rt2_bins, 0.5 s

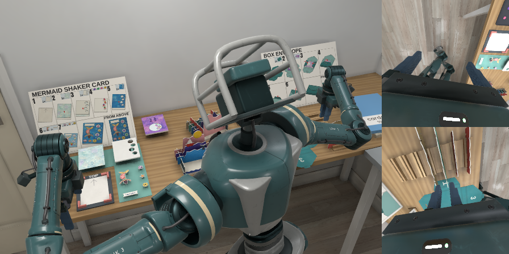R 100 -689 122, 0 2 -100, -86 50 1, 20. L 310 379 300, 1 0 -100, 75 -66 1, 110. Base. Camera -359 585 1005, 57 -56 -60, -72 -69 -4

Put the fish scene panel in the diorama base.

0 110 100 108 128 128 128 207 128 128 128 128 128 128 0 128 128 128
